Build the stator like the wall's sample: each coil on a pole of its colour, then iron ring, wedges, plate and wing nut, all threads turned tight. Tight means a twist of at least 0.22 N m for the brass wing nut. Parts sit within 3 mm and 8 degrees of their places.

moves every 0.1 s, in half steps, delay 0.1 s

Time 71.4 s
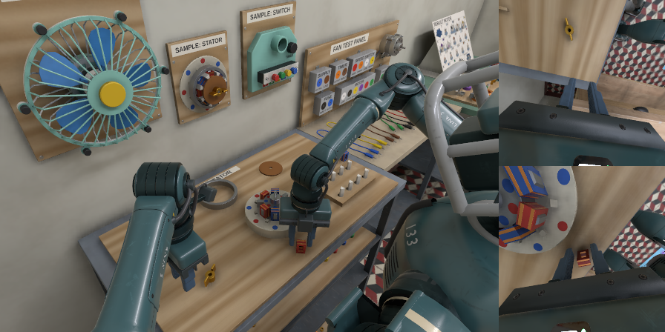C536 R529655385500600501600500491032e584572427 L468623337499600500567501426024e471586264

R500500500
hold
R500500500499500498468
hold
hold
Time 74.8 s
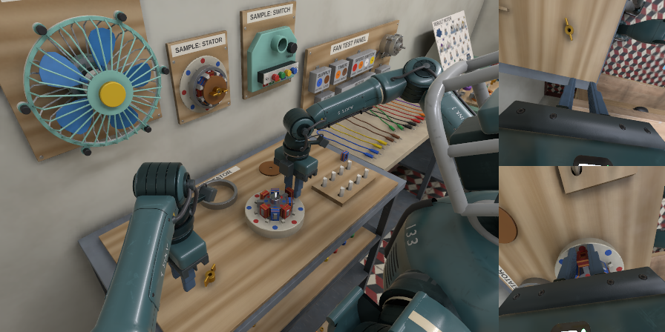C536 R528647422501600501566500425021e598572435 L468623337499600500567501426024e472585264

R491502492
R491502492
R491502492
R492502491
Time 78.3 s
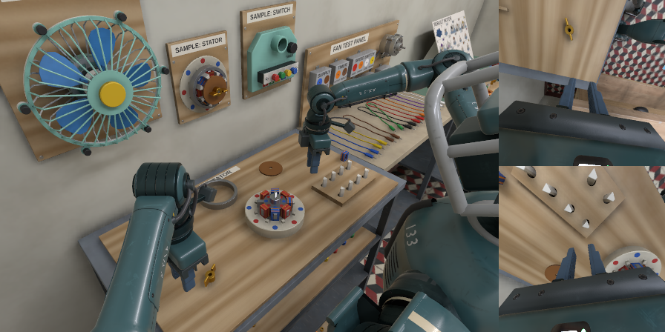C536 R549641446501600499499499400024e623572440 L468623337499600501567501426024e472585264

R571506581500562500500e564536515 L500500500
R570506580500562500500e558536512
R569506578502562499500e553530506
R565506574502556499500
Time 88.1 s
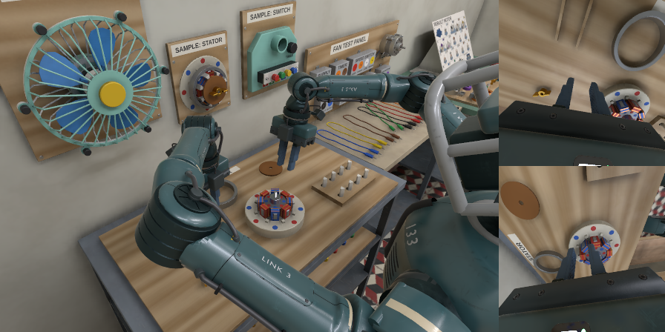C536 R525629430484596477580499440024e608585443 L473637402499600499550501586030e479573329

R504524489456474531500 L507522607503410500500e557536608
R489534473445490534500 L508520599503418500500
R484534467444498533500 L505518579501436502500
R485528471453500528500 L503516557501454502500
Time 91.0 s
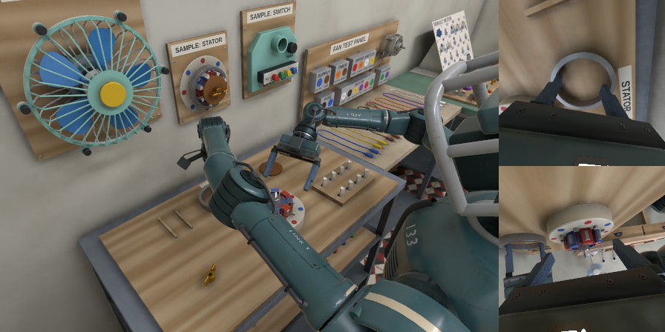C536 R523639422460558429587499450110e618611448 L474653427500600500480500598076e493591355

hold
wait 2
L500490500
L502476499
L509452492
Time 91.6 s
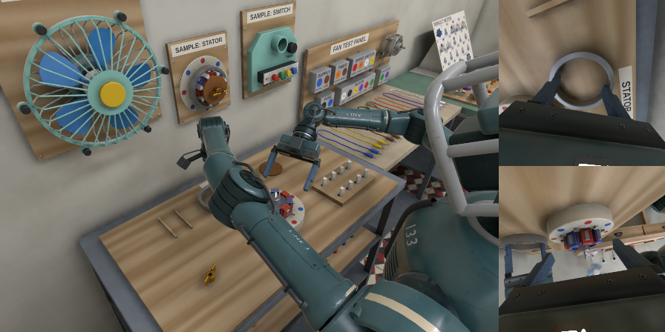C536 R522639422460558429587499450110e618611448 L474651427500600500480500598076e494590355

L520436484
L533426474
L544424465
L558430461
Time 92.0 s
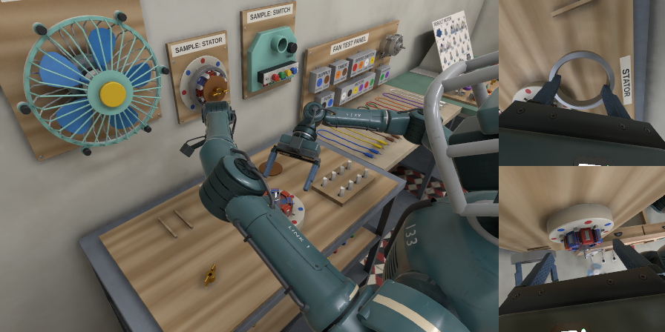C536 R522639422460558429587499450110e618611448 L483635420499600500480500598076e491578347

L572440462
L583462466
L590480471
L591492473
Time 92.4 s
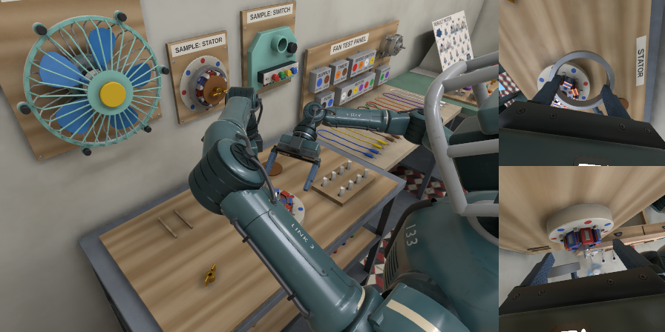C536 R522639422460558429587499450110e618611448 L499628414499600500480500598076e491567340

L581500476
L560512482
L540524489
L519528495
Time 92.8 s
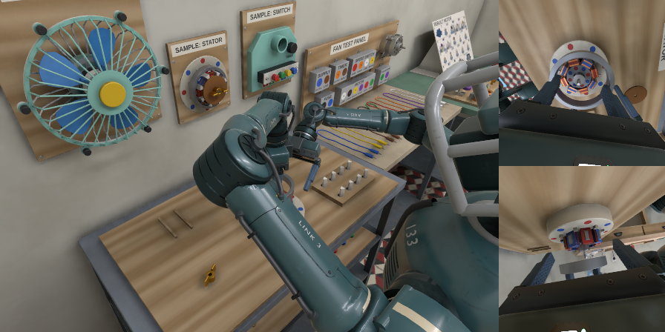C536 R523639422460558429587499450110e618611448 L513631410499600501480499598076e493563339

L506524498
L500512500
L500502500
hold
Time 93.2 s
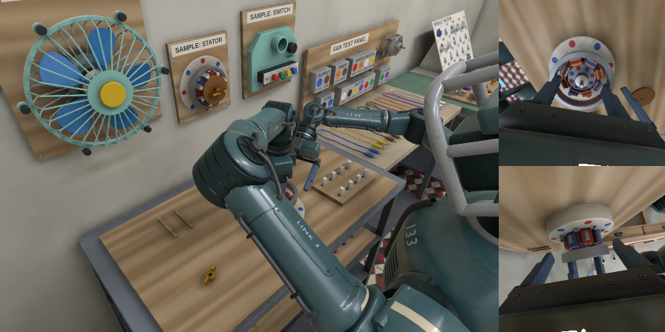C536 R522639422460558429587499450110e618611448 L513635410499600500480500598076e492565340

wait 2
L500500500
L500504500
R499504496 L502508499
R497508493 L503508500
R494514487 L501510502
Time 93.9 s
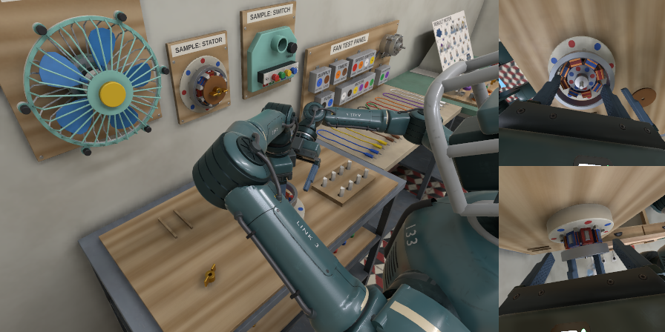C536 R522640422459558429586499450110e618611448 L514637410499600500480500598076e492565340

R492520481 L500510500
R491522479500498500500 L499510498
R489520480 L499510498
R491512482 L500508500
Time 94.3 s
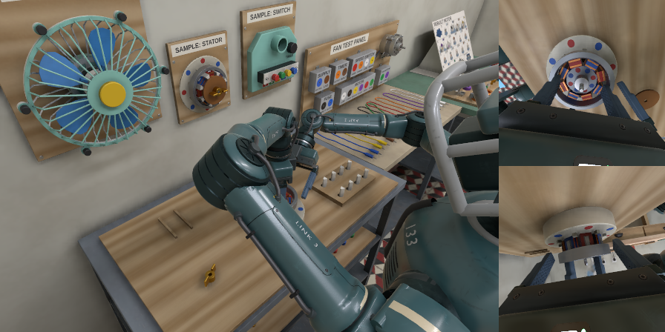C536 R520644418460558429587499451110e616613447 L513639410499600500480500598076e492567341

R492506483 L500506500
R493502488
R495500491
hold
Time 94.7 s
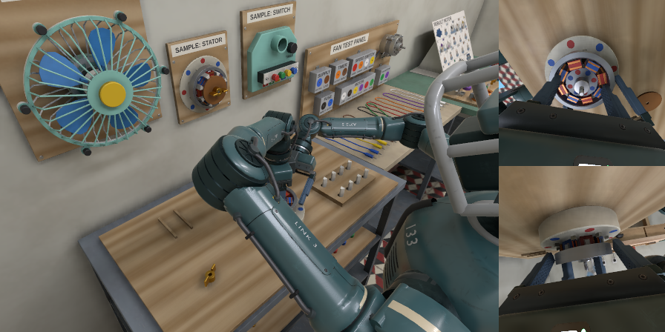C536 R519645415460558429587499450110e615614447 L513641410499600500480500598076e492567341

R501498494
hold
L501498502
R500498497500498500490
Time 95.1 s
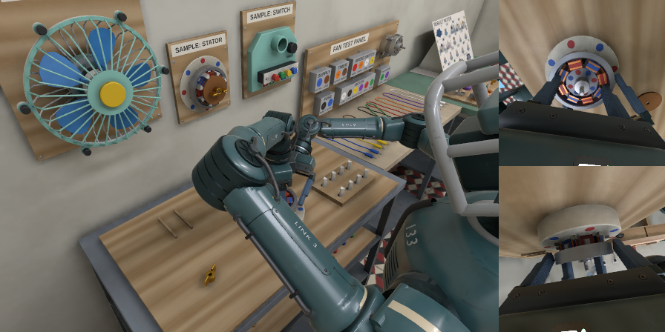C536 R518645415460558429587499450110e615614447 L513641410499600500480500598076e492567341

R500498497500498500490
R500498497500498500490
hold
hold
hold
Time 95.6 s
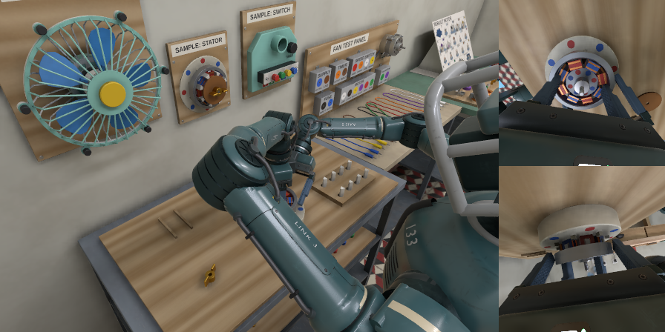C536 R518645415460558429587499450109e615614447 L513641410499600500479500598076e492567341

L501498502502500499492
hold
L500498500500502500497
hold
R499498496 L502498499
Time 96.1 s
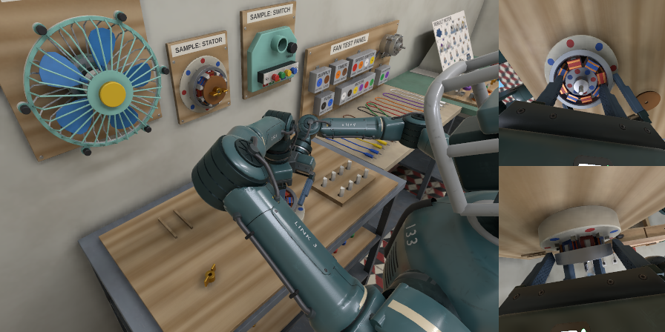C536 R519645415460559430587499450108e615614447 L513641410500600500480500598070e492567341

R499502496 L502490499
R499506496 L500478500
R501508494e500498500 L499468498
R499506493 L499466498
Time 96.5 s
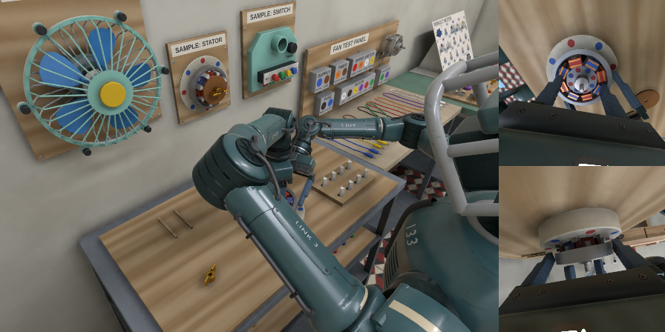C536 R519647415460558429587499450108e615614447 L514637410500600500480499598070e492565340

R499506493 L500472500
R499506493 L502484499
L502494499
R499500493499498498490
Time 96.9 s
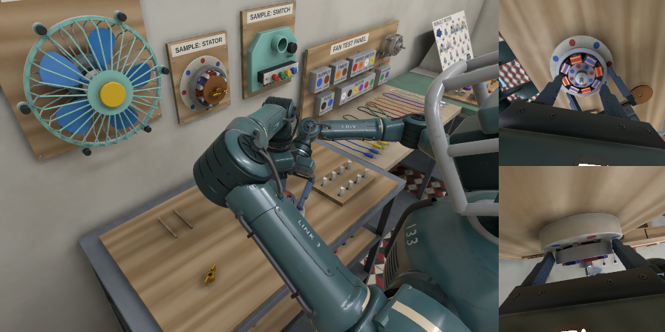C536 R519648415459558430587500450108e615614447 L514632410499600500480500598070e493564339

hold
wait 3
R504498502499498498510
R510492512502498496500
R515476524515500490500
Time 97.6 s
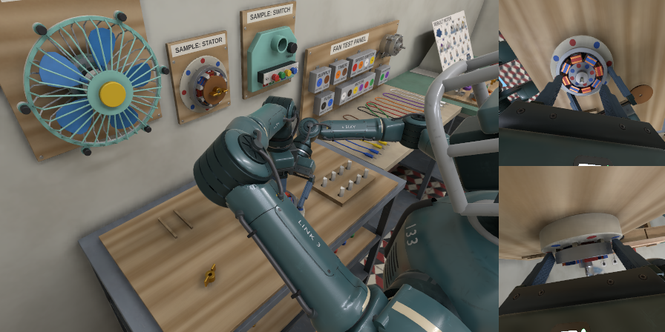C536 R520647416461559430587499451110e616613447 L514632410500600500480500598070e493564339

R517460530529500485500
R518448532538500477500
R517444530541500474500
R513456523533500481500
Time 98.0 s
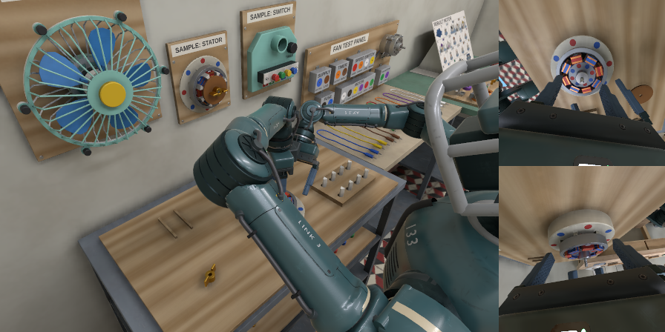C536 R523638422469578445587499450110e613599447 L514632410500600500480500598070e493564339

R510472515521498488500
R503488507511498494500
hold
R500500500
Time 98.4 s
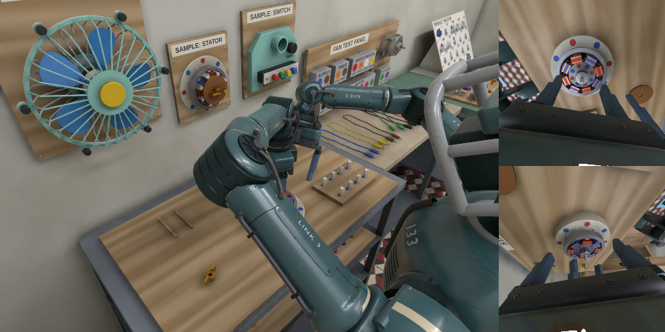C536 R525633425476587457587499451110e612593446 L514632410500600500480500598070e493564339

hold
R501500502500500500460 L499500498
R509502505502494499460 L492498491
R522502511503488497460 L486496480
R539504520509476495460 L473494460
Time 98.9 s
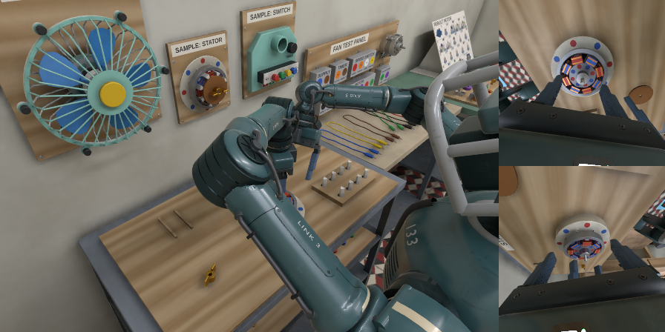C536 R526633426478588457588499453093e612594446 L513632408500600500480499598070e491563337

R558506533513462494460e518490501 L462492441
R576508546519450495460 L450490422
R590510553525442495460 L443488410e461484408
R596510558526438497461 L439488405
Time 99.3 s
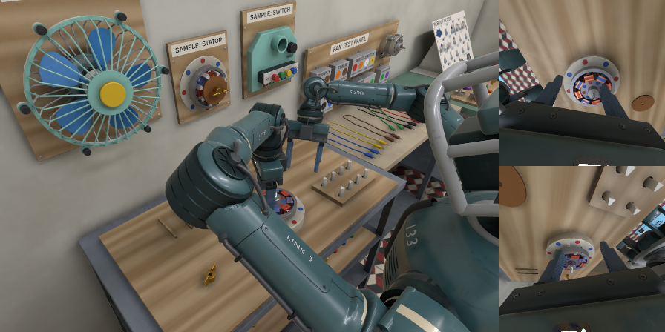C536 R540634435494593464599500483057e619592447 L503630394500600501480499598070e483560320

R598510560527436499500 L439488405
R594508563528434503500 L439488405498500501500
R592506562526434507500 L439486405
R585506557525440508500 L438486404
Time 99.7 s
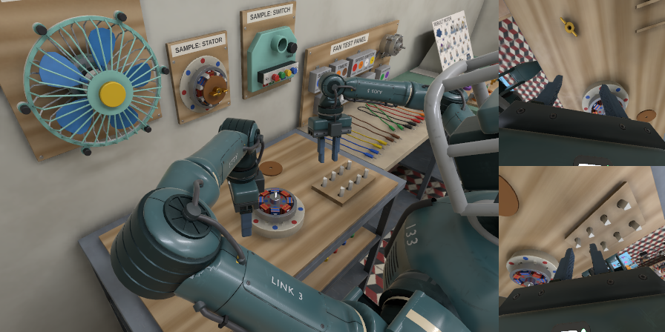C536 R562636448506598484595499532023e634593447 L490628373499600501480499598070e476562297

R573508549520448509500e578506488 L438488404e478548394
R553508537513460507500 L439488405
R539508525509472505500 L437488407
R520514515505484503500 L445488419
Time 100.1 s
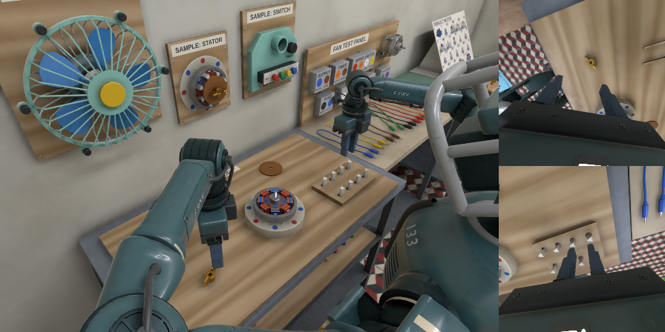C536 R577638458502600499576499564023e648595444 L475625349499600501480499598070e473573274

R507518505 L456492433498500501500e499550439
R501512502 L468494454e499540460
R500504500500500500500 L480496472
L493498488
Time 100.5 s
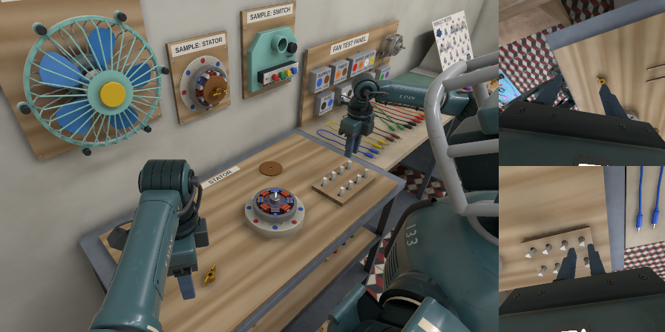C536 R578641459502600500575499566023e649596444 L468623338499600501480499598070e473582264

hold
hold
hold
hold
R500508500
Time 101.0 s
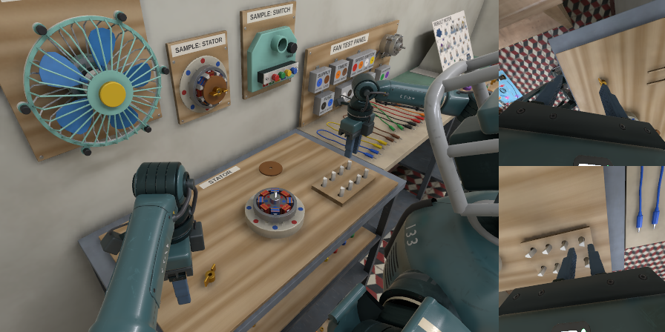C536 R578641459502600500575499567023e649596444 L468623337499600500480499598070e473582264

R500516500
R500528500
R502536499
R502532499
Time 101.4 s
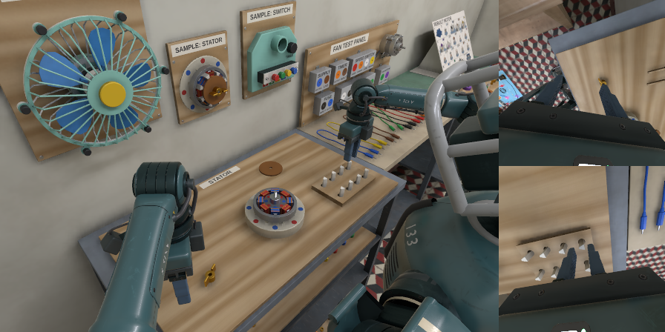C536 R578646459502600500575499567023e650598444 L468623337499600500480499598070e473582264

R500520500
hold
R500504500
hold
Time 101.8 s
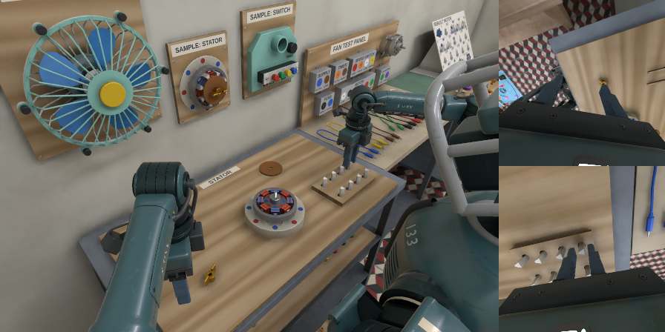C536 R578649459502600500575499567023e650599444 L468623337499600500480499598070e473582264

R500500500
R500498500500500500477
hold
hold
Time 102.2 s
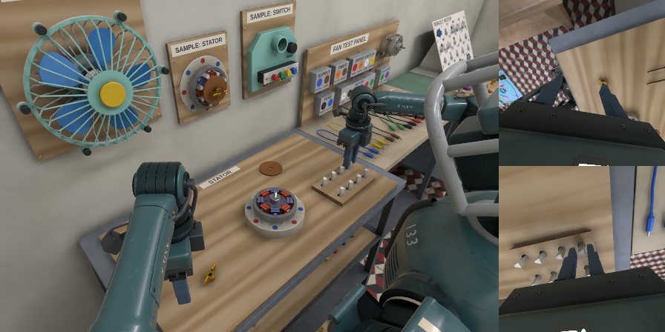C536 R578649459502600500575499567011e650599444 L468623338499600500480499598070e473582264

hold
hold
hold
R500490500
R499476498
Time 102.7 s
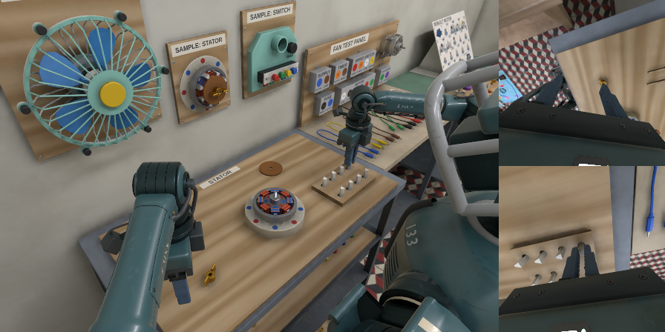C536 R578647459502600500575499567010e650599444 L468623338499600500480499598070e473582264

R495456497
R491438495
R477428485500496500500
R461430475500492500500
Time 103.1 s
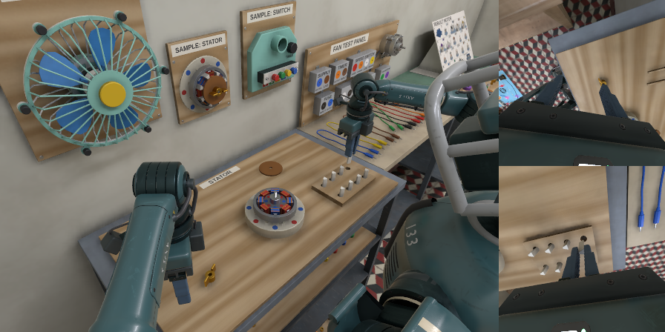C536 R574634456502600500573499568010e647595444 L468623338499600500480499598070e473582264

R440448461500488500500e444464507
R426468450500484500500
R415486443500484500500
R410498439500482500500
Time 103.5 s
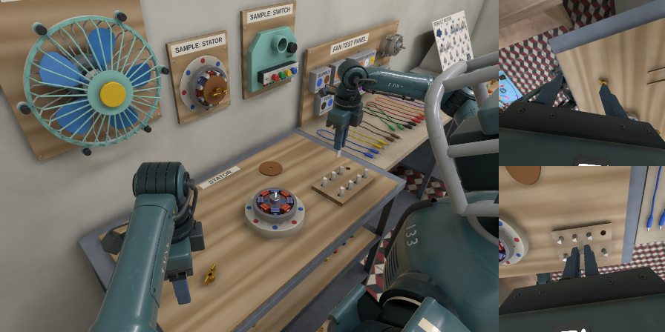C536 R560627447502600501566498575010e632588446 L468623337499600500480499598070e473582264

R407502439498482501500
R407502439498482501500
R408502438500482500500e408486485
R410504439501482502500e410486478
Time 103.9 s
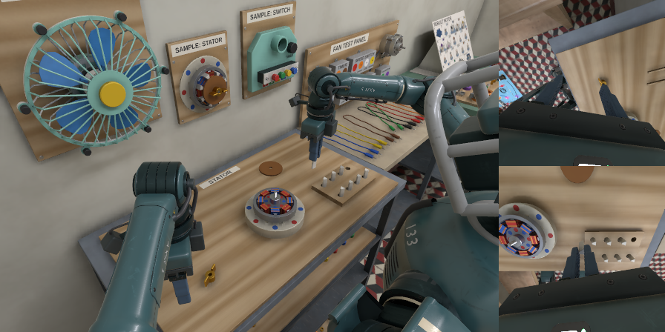C536 R539628433503600500555498584010e611586444 L468623338499600500480499598070e473582264

R416502444500484503500e415492474
R427504451498486501500e426496472
R444508463500488500500e443500477
R461512475501492502500
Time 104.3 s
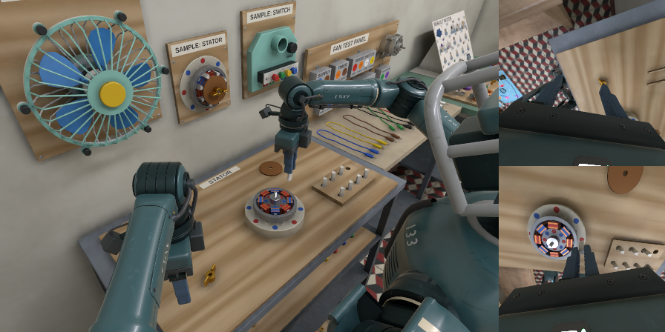C536 R523629423502600501545498589010e594585438 L467623337499600500480499598070e473582264

R480518488 L500500500
R493520495
R499514498
hold
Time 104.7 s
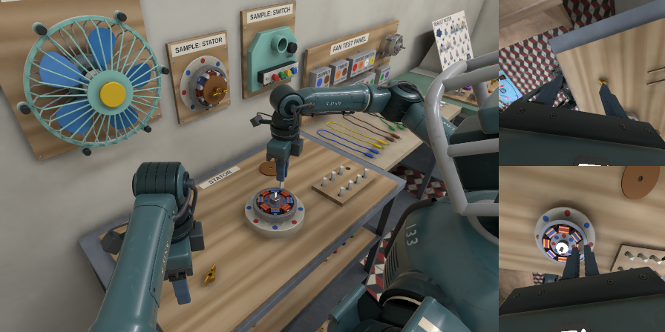C536 R520632421501600501544499590010e592587438 L467623337499600500480499598070e473582264

hold
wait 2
R501504502500498500500
R501508502
R499510498
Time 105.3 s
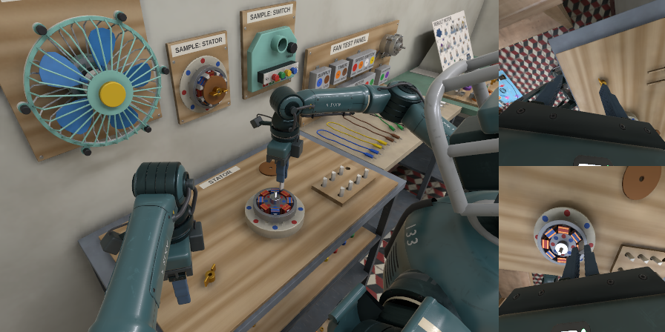C536 R520633421501600501543499590010e592587438 L467623337499600500480499598070e473582264

R498510494
R499512496
R499514498
R500520500
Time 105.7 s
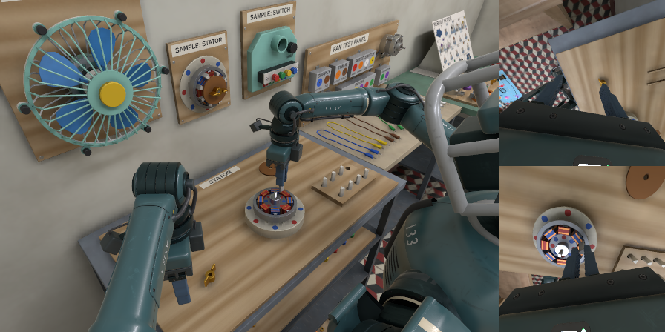C536 R520636420501600501543499590010e591588438 L467623337499600500480499598070e473582264

R500528500
R500526500
R500520500
R501510502
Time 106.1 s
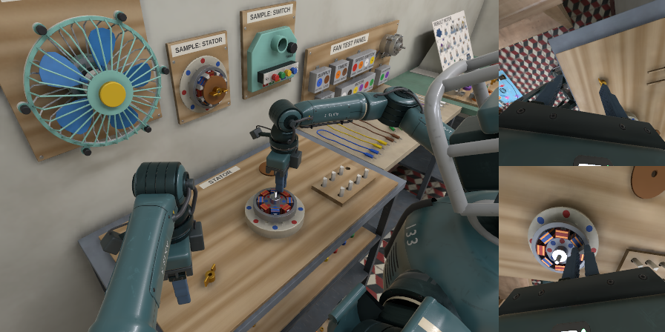C536 R520641420501600501543499590010e591591439 L467623337499600500480499598070e473582264

hold
hold
R500502500500500500513
hold
hold
